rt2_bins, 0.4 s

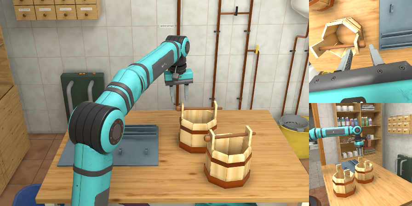R 736 -272 220, 0 -7 -100, -14 99 -7, 45. Camera -487 -275 829, 89 8 -46, 8 -100 -2

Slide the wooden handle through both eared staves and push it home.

0 128 131 134 132 128 222 150
